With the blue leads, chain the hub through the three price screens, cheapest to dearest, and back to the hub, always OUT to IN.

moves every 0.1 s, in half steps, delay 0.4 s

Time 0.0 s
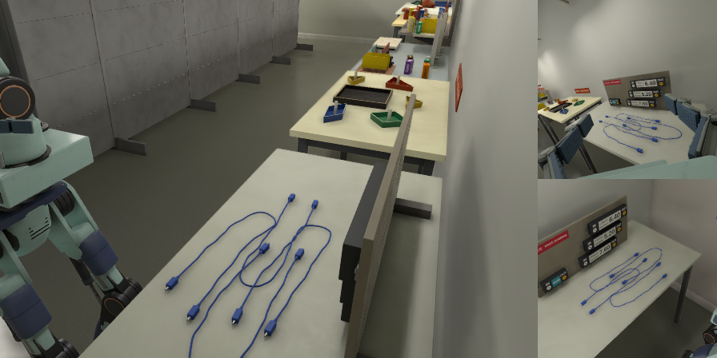C528 R393573411598508519519498402138e331493445

hold
B502502500
B508508500
B516516500
B523523500
B527529499
B530531499
B530531499
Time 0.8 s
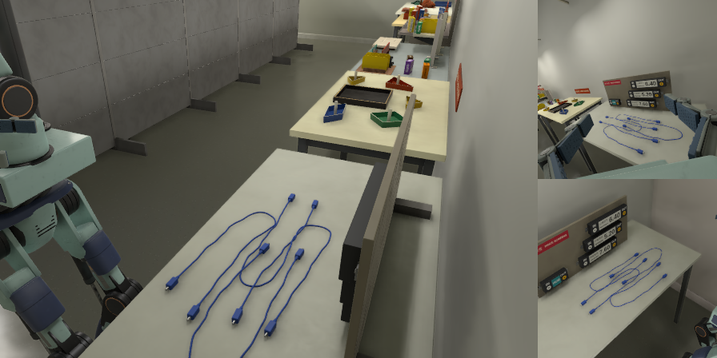C528 R396573412598507519519498402138e332493445

B528529500
B523524500
B517518500
B509510500
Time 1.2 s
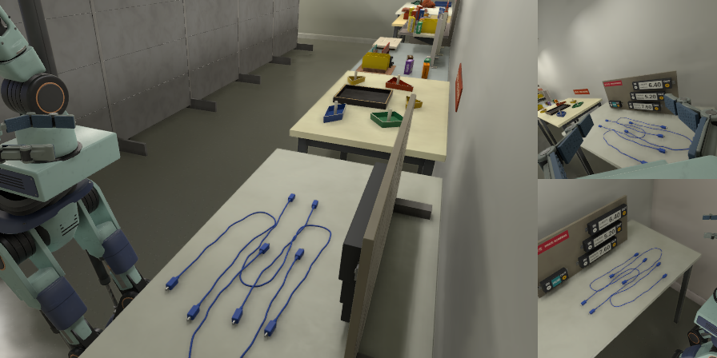C528 R412572420598508519519498402138e347493452

hold
hold
hold
hold
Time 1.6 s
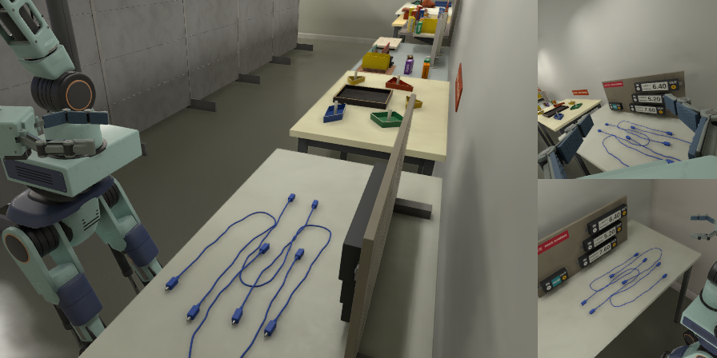C528 R424573425598508519519498402138e361492458

hold
R500504500
R500514500e500514500
R500530500e501530503
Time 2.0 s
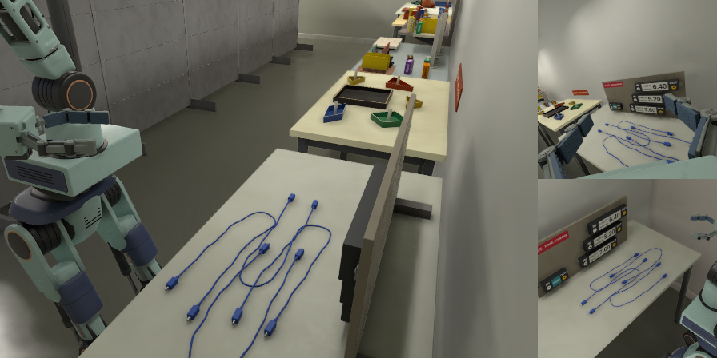C528 R424573425598508519519498402138e361493458

R500542500e500542500
R500552500e497546492
R500550500e497546492
R500546500e499542497
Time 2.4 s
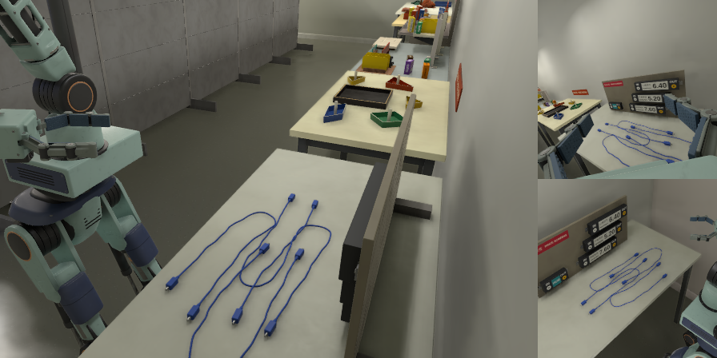C528 R424575425598508519519498402138e361494458

R500542500e500540500
R500538500e501538503
R500536500e502538505
R500532500e505536510
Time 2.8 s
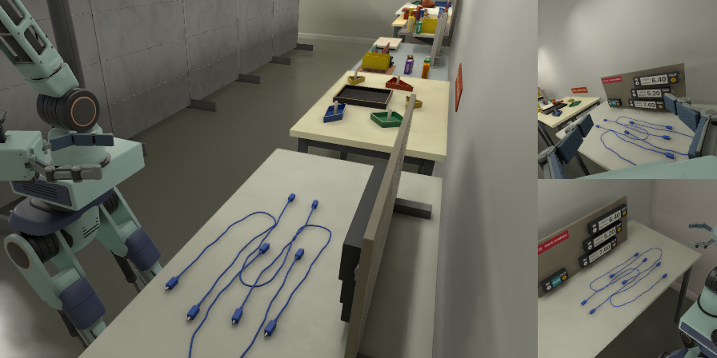C528 R424586425598507519519498402138e361503457

R500520500e504528512
R500506500e503512508
hold
hold
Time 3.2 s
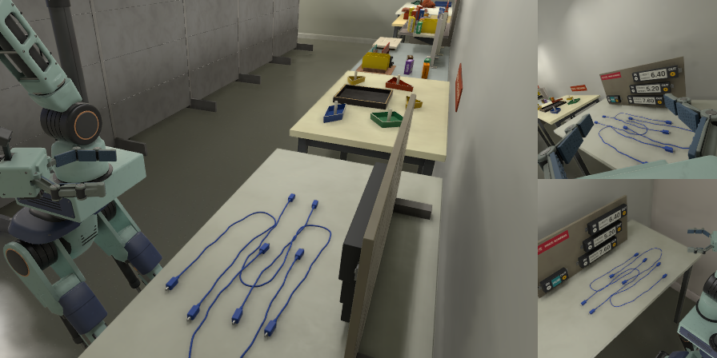C528 R424594425598507519519498402138e361512457

hold
hold
R519514501499496502460
R542528503498490506460
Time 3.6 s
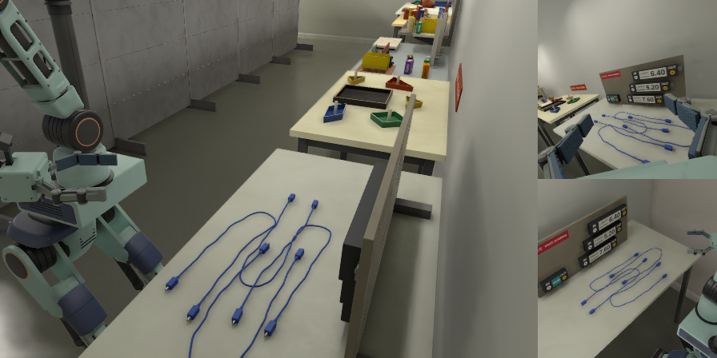C528 R424596425598508519519498402138e362516459

R566542506498484510460
R583552508498478512460
R591556509497474514460
R593558508495472513460
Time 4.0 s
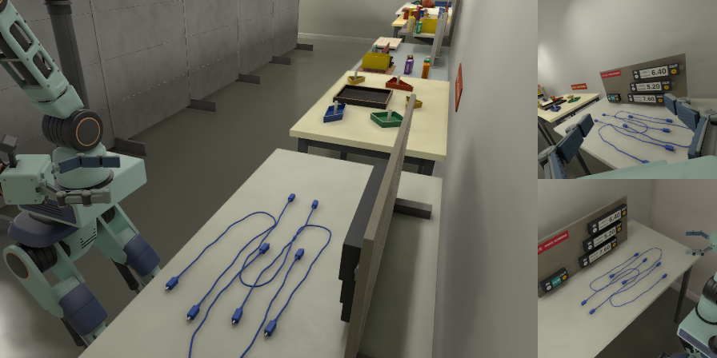C528 R427598425597509521521498402134e362516457

R593558509494470515460
R592558507492470514460
R593556508491470514470
R592556507491468514500
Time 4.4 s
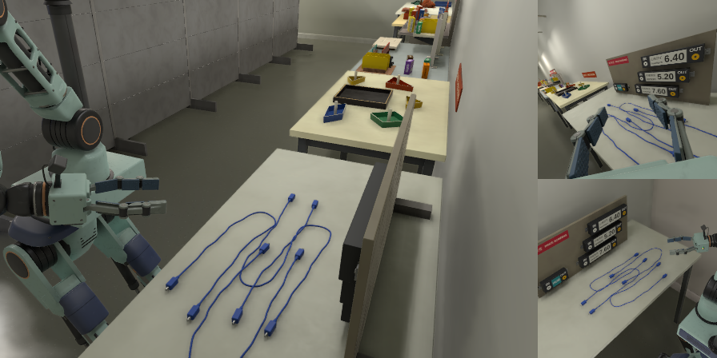C528 R445609427591517538539499408080e367521447

R593556509491468514500
R593554509489470513500
R592554511486470514500
R593556509484472515500
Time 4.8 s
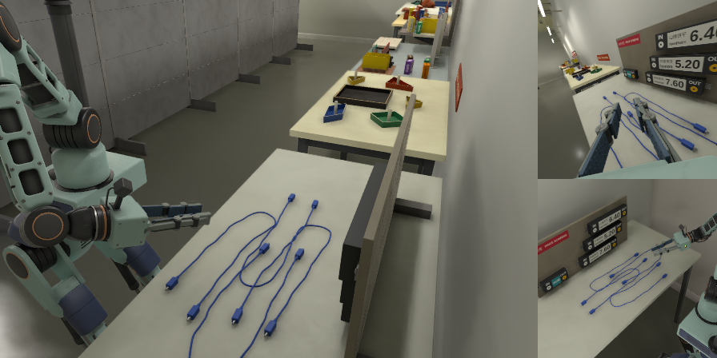C528 R465621428577528558560499420028e378530433

R590554511482474513500
R589552512481476512500
R589552512481480512500
R579548511481484510500
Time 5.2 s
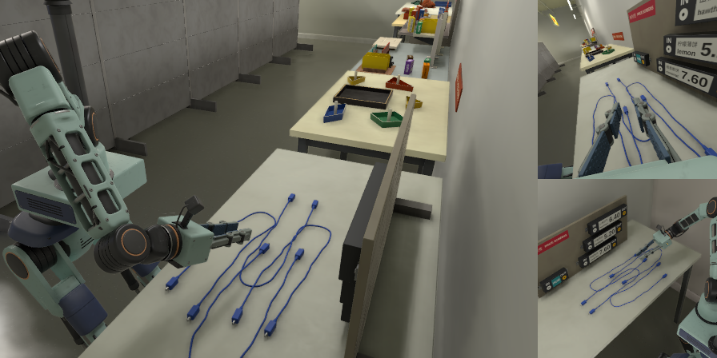C528 R485634430557541572578500438029e397542424

R559536507485490505500
R537522505490498503500
R515508501
hold
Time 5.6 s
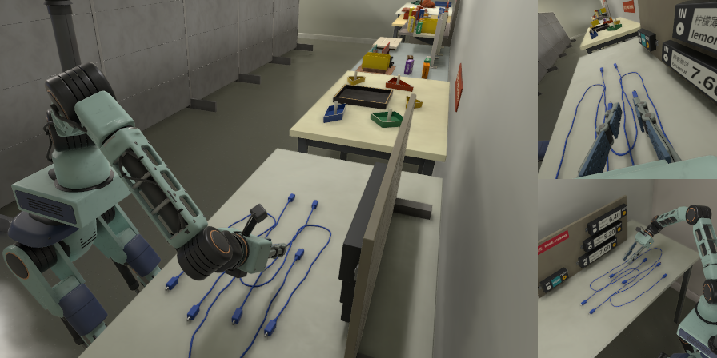C528 R505645432539555574588501453029e418555425

hold
hold
R500500500
hold
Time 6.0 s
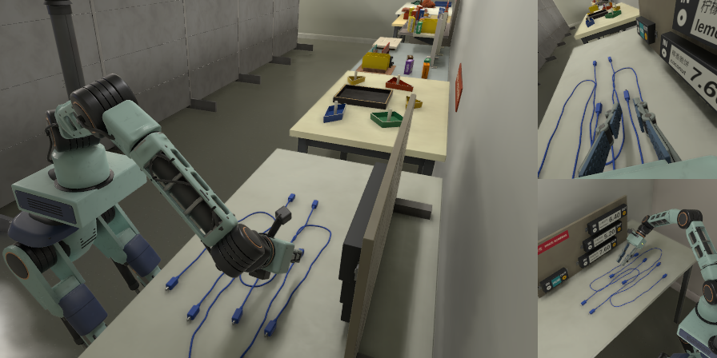C528 R512650433535560572590500456028e427561427

hold
R505506510
R510512523
R514520537499500502500
R516522542
R518524543499502502500
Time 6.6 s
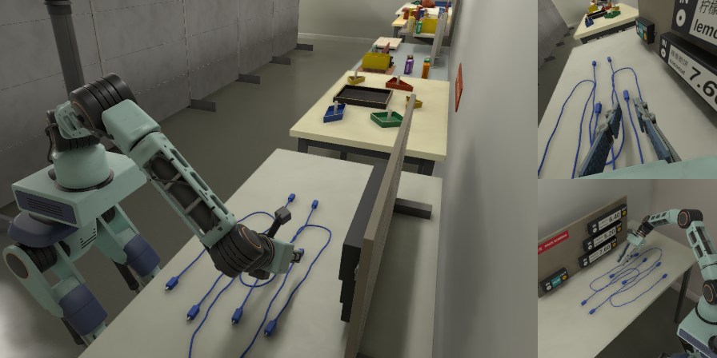C528 R512650433536560572589500455029e427560427

R518526543
R516530536
R513530528
R509524516
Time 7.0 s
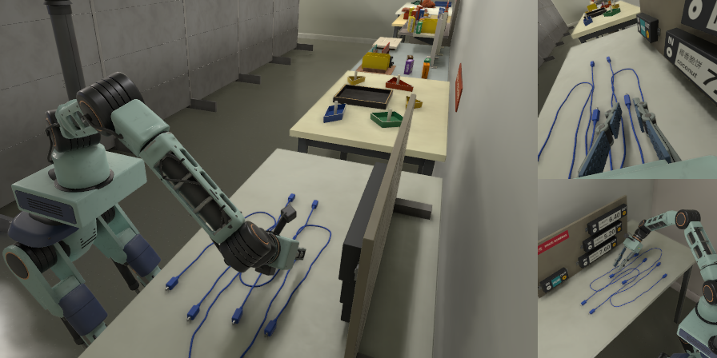C528 R515654441535561571589501455029e429560429

R503516508e500512494
R501508503
R500502500
R500500500
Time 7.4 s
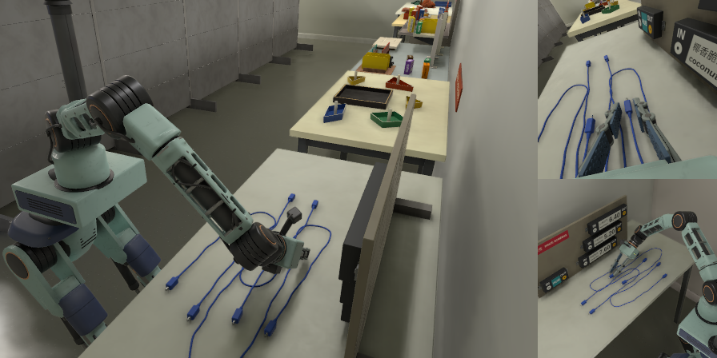C528 R518660449535561571589501455029e432562431

R500500500500500500485
hold
hold
hold
hold
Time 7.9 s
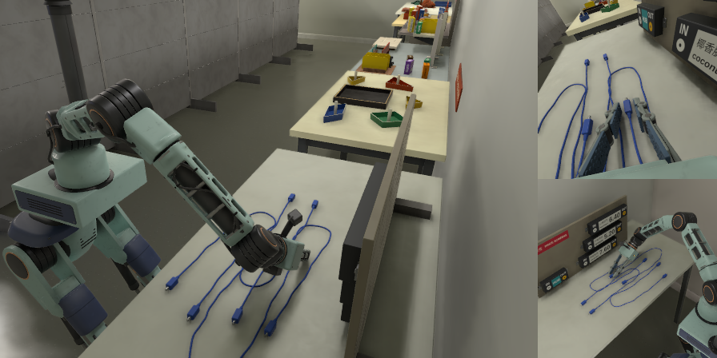C528 R519662449535561571589501455029e432564430

R500504500
R500508500
R500510500
hold
hold
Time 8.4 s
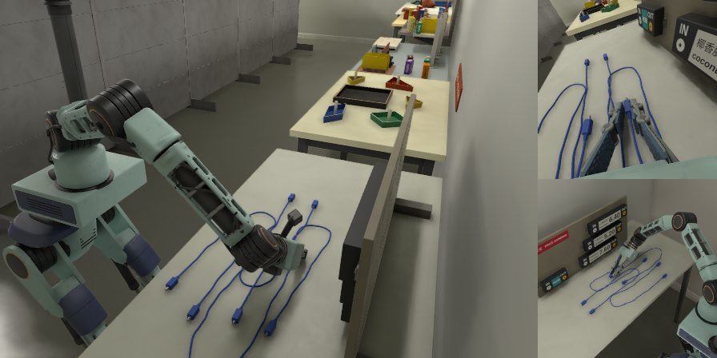C528 R519662449535561571589501455015e432564430

R500510500500500500493
R500510500500500500493
R500510500499500502493
hold
hold
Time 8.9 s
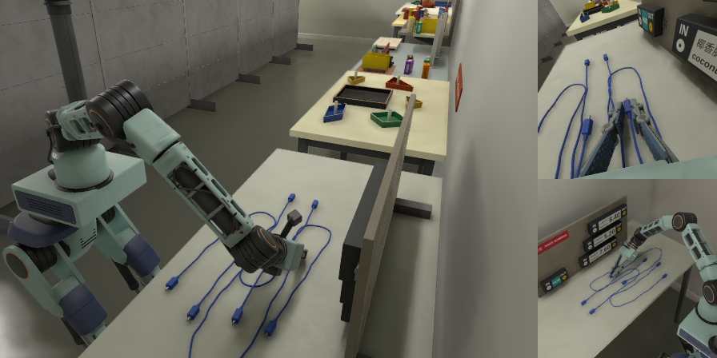C528 R519662449536560571589501455015e432564430

hold
hold
hold
R501488503495502502500
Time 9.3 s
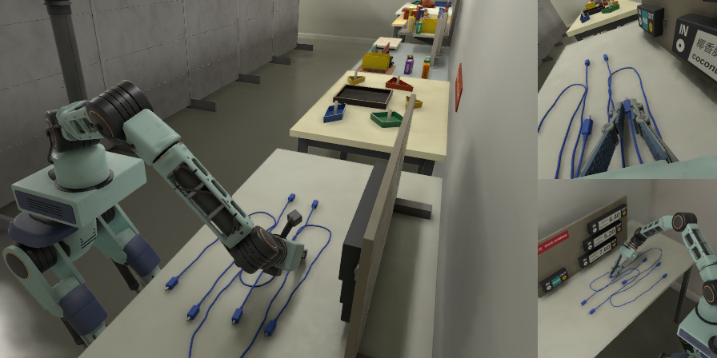C528 R519662449536560571589501455014e433565430

R505464508492504505500
R510438519489516507500
R515434527486528508500
R518444537486532510500
R524458543488532510500
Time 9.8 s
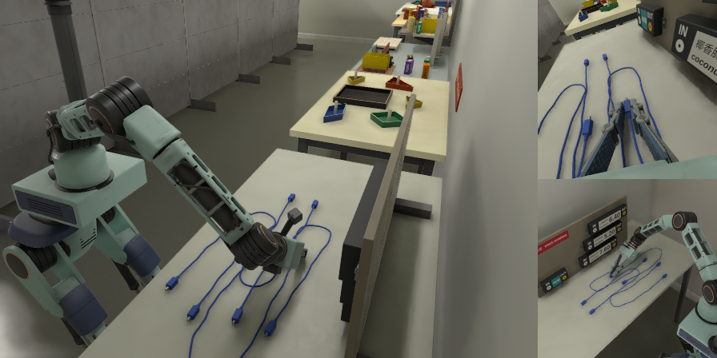C528 R519660450536562570589501454014e432563430

R528470545489534511500
R528476545489536511500
R528484545492536510500
R530488546493534508500
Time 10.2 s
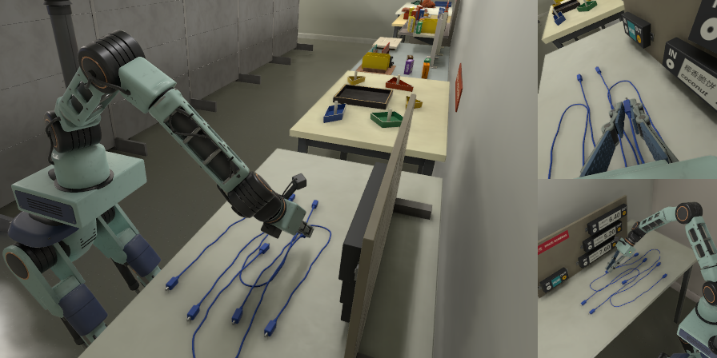C528 R523647456544571555577501437014e428544441

R532494546496536505500
R529494547497538503500
R528496545499538502500
R530496546501536498500
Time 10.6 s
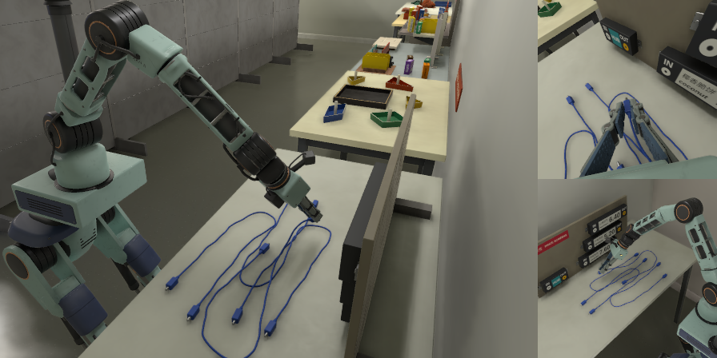C528 R529642466551578537558501418014e428533456

R530498546500536494500
R529498547501538492500
R529498547501536492500
R532500544500536489500
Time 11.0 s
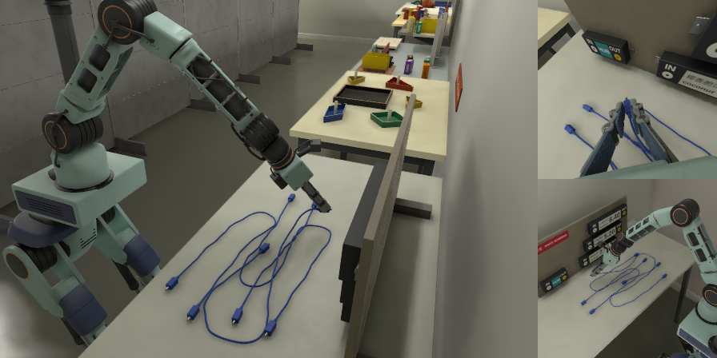C528 R536641476558579521533500406014e429528469

R535502543501536487500
R537504544499534487500
R544506542499534487500
R552510539497534486500
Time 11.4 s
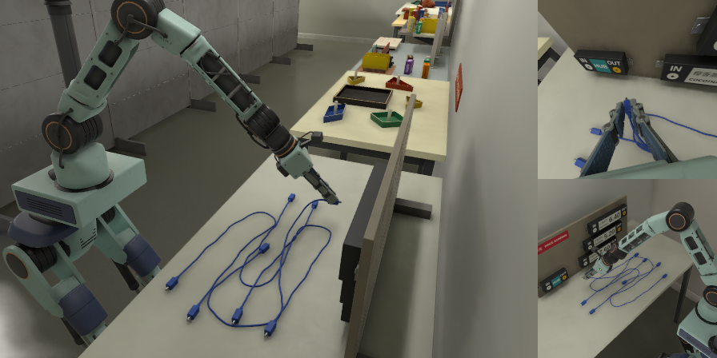C528 R543641486566575504506500400014e432527480

R557520524497534486500
R557526509496530488500
R546524496495518490500
R533518493497506492500
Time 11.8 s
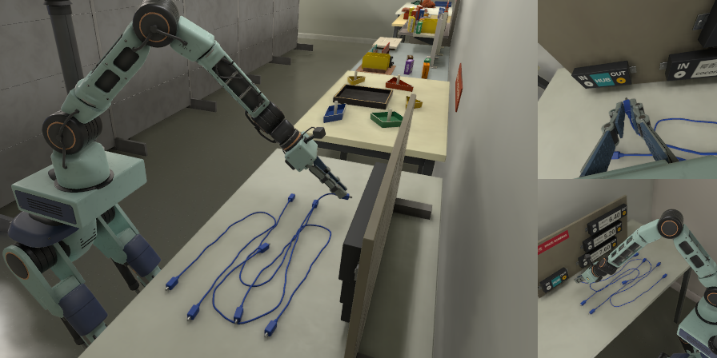C528 R552642495572568485479500402014e439532487

R517510494
R506502496499500497500
hold
hold
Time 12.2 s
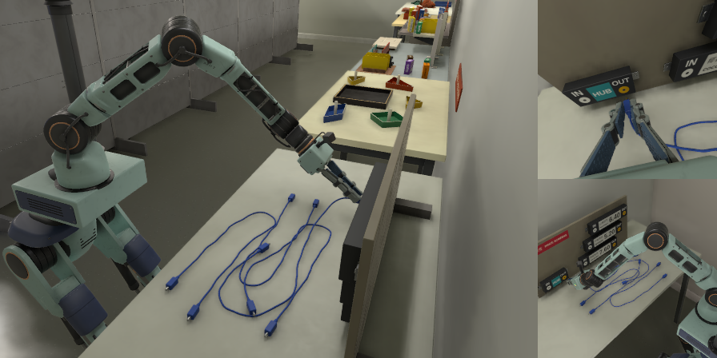C528 R562647496573562469462499408014e450544495

hold
hold
hold
R507498498
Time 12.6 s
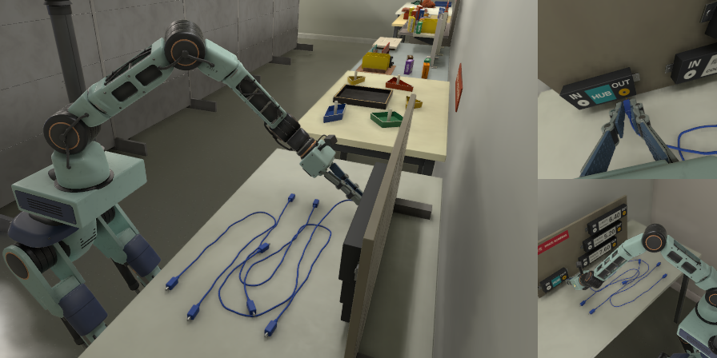C528 R564648496574560469462499408014e451546495

R513496499
R514496497
R513498494
R513500494
R513500494501500498500
R515500495
R520500493
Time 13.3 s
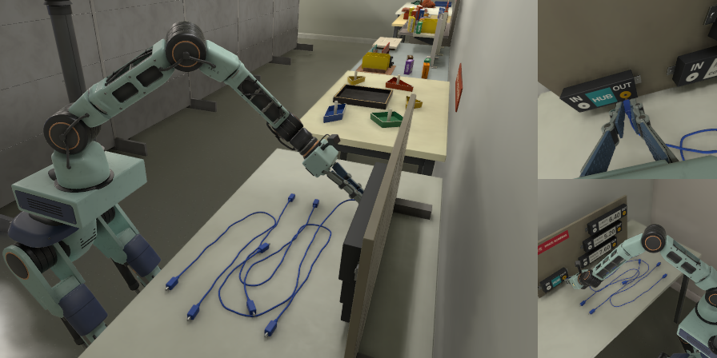C528 R566647495573560469462499408014e452547495

R523502490
R518502492
R522502491
R526502488
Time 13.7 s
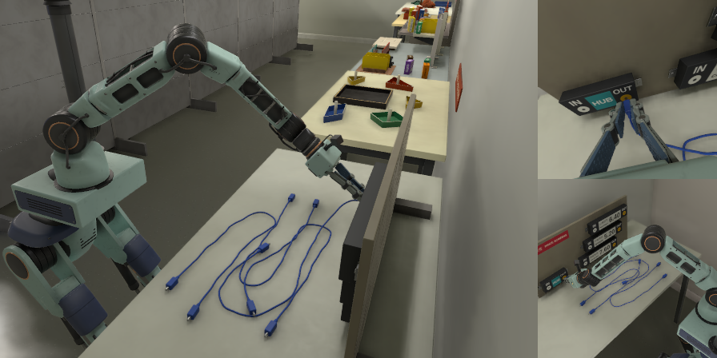C528 R568647495574560469462499408014e453548494

hold
hold
R520502493
R513502494
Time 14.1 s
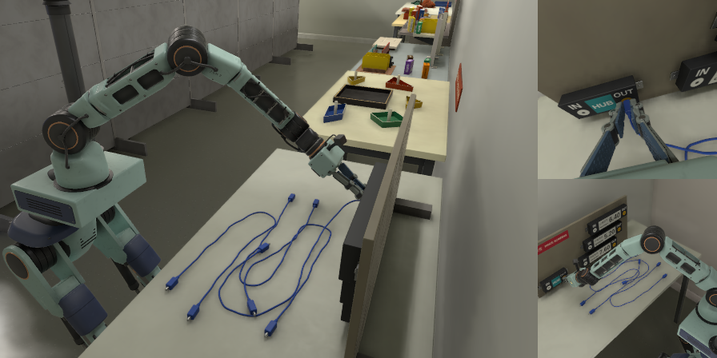C528 R570647494573560469461499408014e454550494

R503502497
R498502499
R496502500
hold
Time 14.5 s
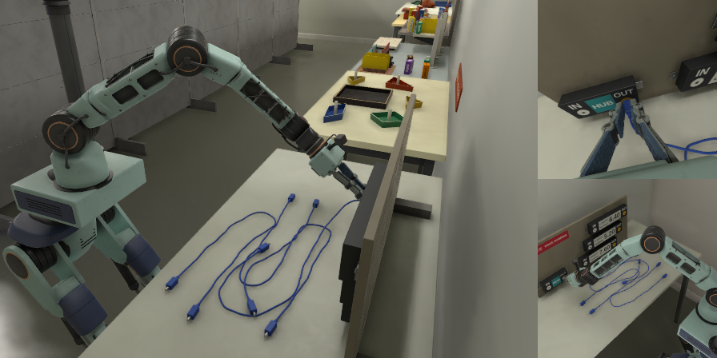C528 R570647494573561469461499408014e453550494

hold
R498502499
R501502498499502502514
hold
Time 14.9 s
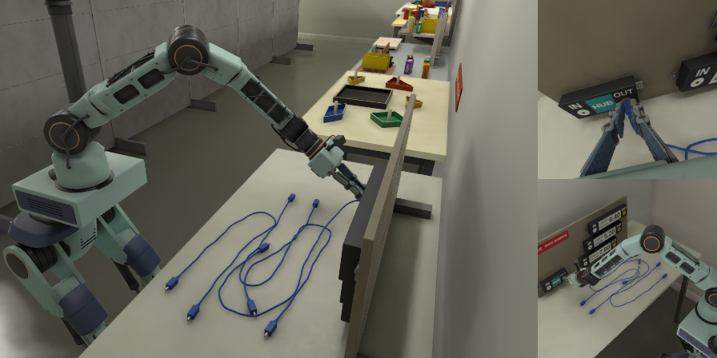C528 R570647494574559469462500408014e453549494

hold
hold
hold
hold
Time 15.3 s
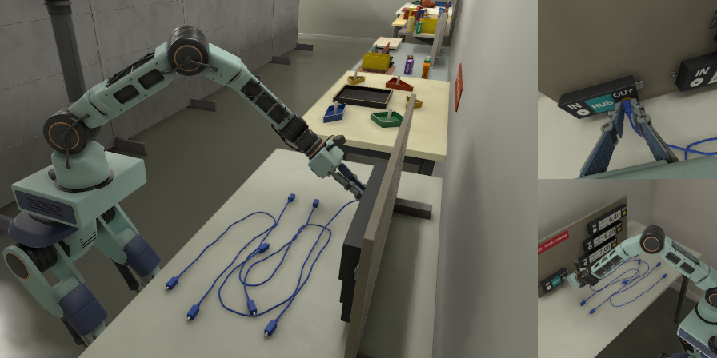C528 R570647494574560468461499408021e453549494

R482488508502500501500
R458478516501498503500
R431466519502490507500
R415462517503480510500
R408462501504472512500
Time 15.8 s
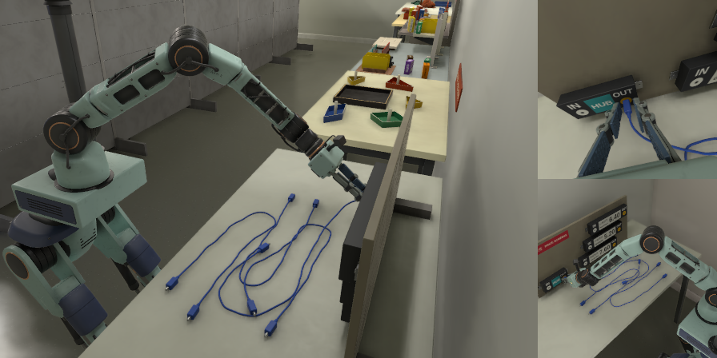C528 R570647494574560468461499408028e453549494

R408472484504468517500
R417484466504466519500
R428492460503466520500
R435498452501466520500
